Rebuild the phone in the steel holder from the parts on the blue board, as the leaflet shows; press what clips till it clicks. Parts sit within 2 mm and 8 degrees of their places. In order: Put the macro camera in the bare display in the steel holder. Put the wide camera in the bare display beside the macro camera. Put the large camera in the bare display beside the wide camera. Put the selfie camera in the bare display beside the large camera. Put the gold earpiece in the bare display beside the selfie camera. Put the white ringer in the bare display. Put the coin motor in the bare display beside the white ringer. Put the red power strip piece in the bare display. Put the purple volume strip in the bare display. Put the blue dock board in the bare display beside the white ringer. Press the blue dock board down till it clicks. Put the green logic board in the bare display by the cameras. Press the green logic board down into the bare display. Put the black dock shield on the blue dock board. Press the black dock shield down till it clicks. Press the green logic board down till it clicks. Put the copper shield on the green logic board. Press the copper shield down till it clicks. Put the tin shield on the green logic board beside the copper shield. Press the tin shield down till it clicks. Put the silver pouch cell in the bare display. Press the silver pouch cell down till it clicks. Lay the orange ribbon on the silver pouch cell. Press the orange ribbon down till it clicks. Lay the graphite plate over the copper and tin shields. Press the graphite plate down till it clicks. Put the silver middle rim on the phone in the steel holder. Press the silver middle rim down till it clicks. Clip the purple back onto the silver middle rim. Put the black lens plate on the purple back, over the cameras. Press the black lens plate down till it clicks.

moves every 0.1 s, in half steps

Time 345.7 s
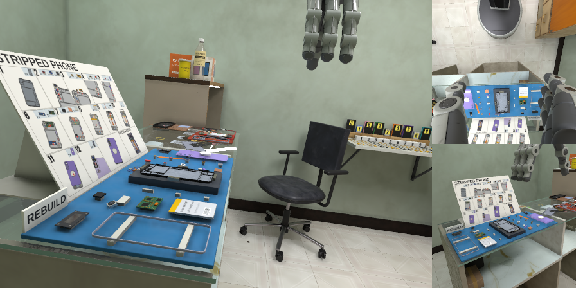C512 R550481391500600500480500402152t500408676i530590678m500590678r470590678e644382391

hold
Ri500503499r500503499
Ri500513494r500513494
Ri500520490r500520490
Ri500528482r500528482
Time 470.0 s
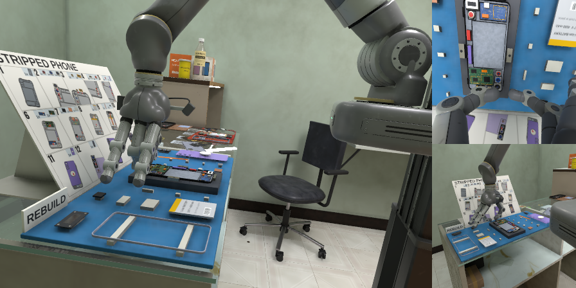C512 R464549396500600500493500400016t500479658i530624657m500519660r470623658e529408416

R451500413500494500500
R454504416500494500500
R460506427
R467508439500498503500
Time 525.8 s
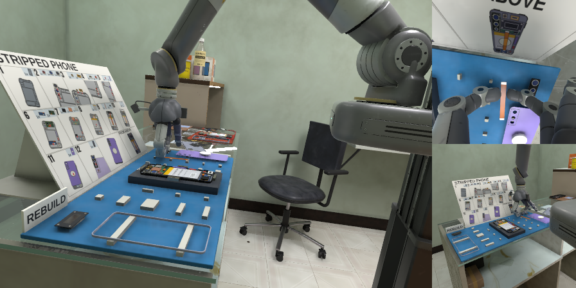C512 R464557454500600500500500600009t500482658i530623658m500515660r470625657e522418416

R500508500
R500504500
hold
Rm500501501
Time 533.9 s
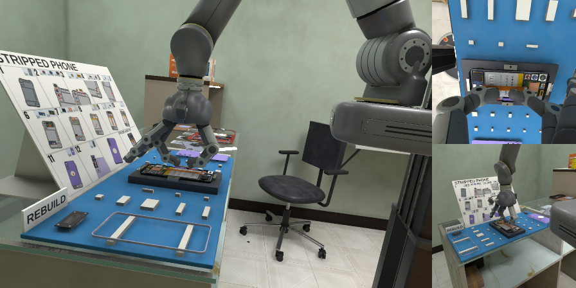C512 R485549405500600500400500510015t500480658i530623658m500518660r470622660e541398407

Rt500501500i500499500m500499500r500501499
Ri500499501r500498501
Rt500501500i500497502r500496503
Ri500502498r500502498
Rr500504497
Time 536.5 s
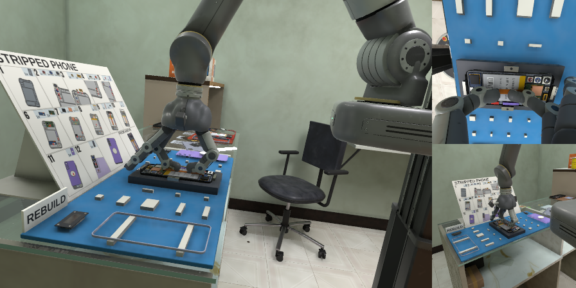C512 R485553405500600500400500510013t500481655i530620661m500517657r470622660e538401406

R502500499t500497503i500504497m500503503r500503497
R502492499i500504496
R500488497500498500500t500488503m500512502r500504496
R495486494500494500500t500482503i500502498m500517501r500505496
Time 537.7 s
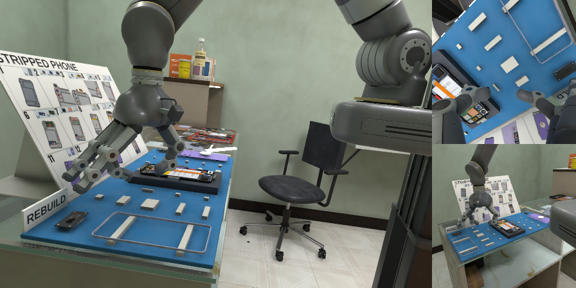C512 R467548375501600501433501426049t500463659i530625657m500535660r470625657e530408401

R444506408498424501500
R445510413498434501500
R450510422498446501500
R458510434498460501500
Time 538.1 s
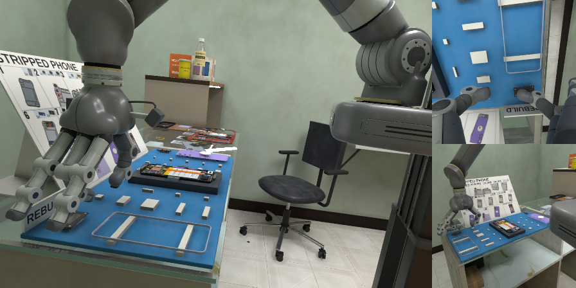C512 R456550358501600500474501403049t500463659i530625657m500535660r470625657e522420396

R466508447498474501500
R476506462498486501500
R486504477498492501500
R494502489
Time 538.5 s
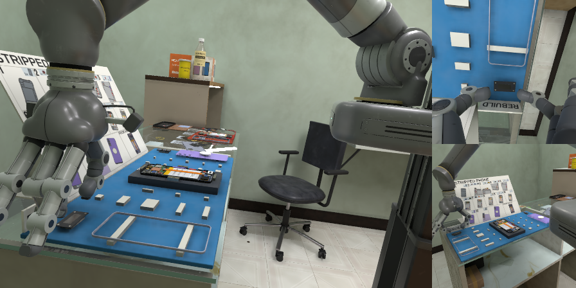C512 R450552347501600500493500400049t500463659i530625657m500535660r470625657e518427392

hold
hold
hold
hold
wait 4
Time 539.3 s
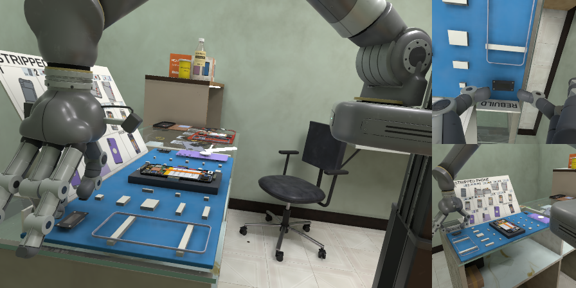C512 R449551346500600500493500400049t500463659i530625657m500535660r470625657e518427392

R500504500
R501510502
R501516502
R500518503500502500500
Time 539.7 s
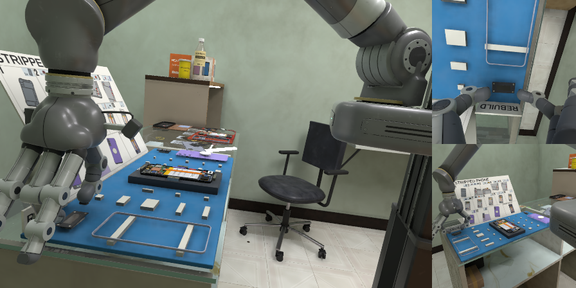C512 R449554346500600500493500400049t500463659i530625657m500535660r470625657e517428391

R498518501
R500514500
R500508500
hold
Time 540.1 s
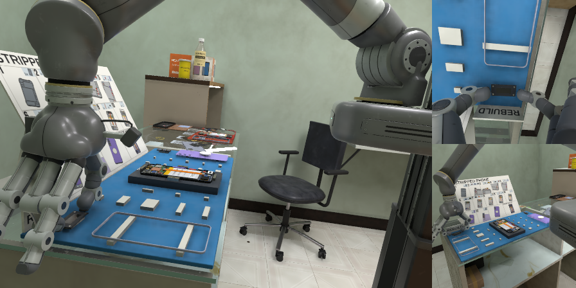C512 R449557347500600500492500400049t500463659i530625657m500535660r470625657e516430391

R501500502
Rt500504499m500496499
Rt500505499m500495499
R500500500m500495500
Rm500495500
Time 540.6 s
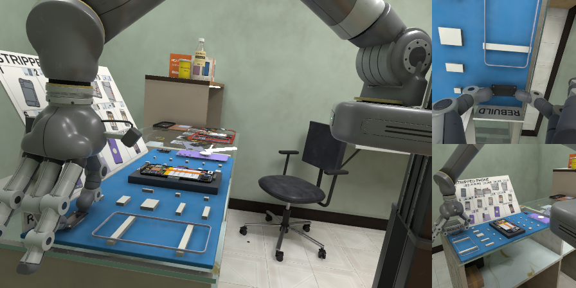C512 R449557347500600500492500400041t500466658i530625657m500531660r470625657e516430391

Rm500500501
Rt500503500i500497502m500498499r500497503
Ri500495505m500498499r500495504
Ri500494505
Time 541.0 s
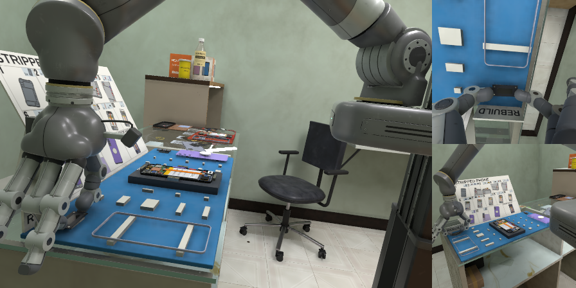C512 R449557347500600500492500400038t500468658i530622659m500530660r470621660e516430391

Ri500494505
Ri500498502r500496503
Rt500501500r500496503
Rt500503500i500511491m500496501r500505496
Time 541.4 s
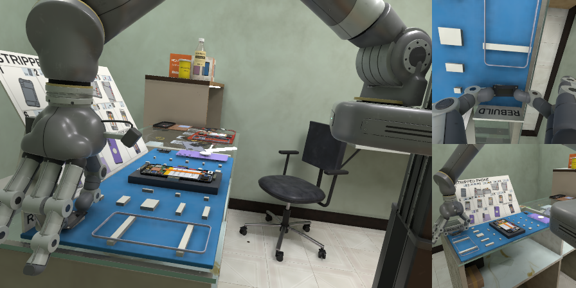C512 R449557347500600500492500400036t500469658i530617664m500528660r470617663e516430391

Rt500505500
R502494506m500496501
R504488515t500499500m500495500
R511480535m500495500
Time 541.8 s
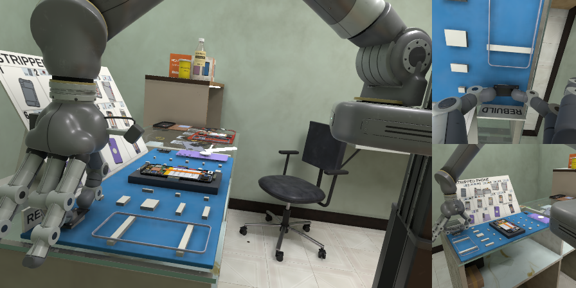C512 R450555349500600500492500400028t500472658i530624658m500523660r470624657e517428392

R519474557m500495500
R527474579500502500500m500495500
R530478592m500495500
R526488578502502499500m500495500
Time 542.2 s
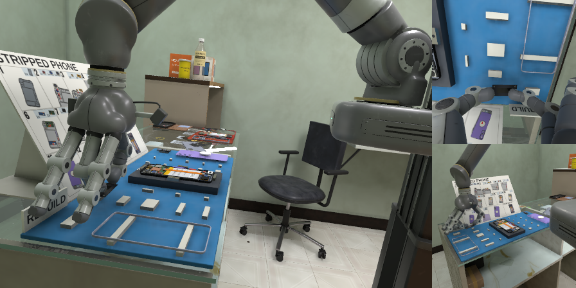C512 R456550367499600500491500400024t500470658i530624657m500517660r470624657e522418402

R512496539m500495500
Rm500495500
Rm500495500
R501500502500500500500m500495500
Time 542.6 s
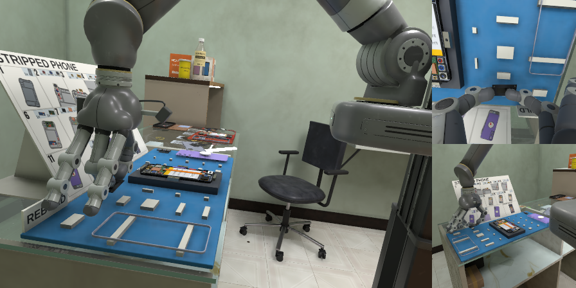C512 R456550369500600500491500400019t500470658i530624657m500513660r470624657e523416404

Rm500495500
Rt500505499m500498499
Rt500506499i500498502m500498499r500496503
Rt500506499i500497503r500495504
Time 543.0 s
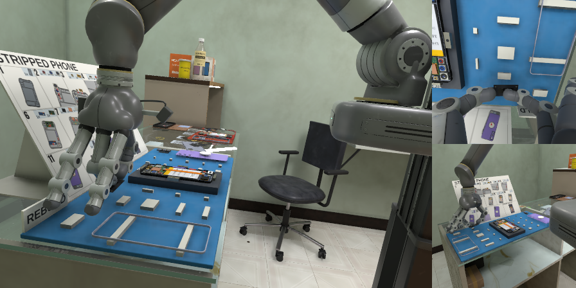C512 R457550369500600500491500400012t500474658i530624658m500508660r470622659e523416405

Rt500504499i500496503m500499499r500494505
Rt500503500m500498500r500495504
Ri500498501
Rt500502500i500496503m500498500
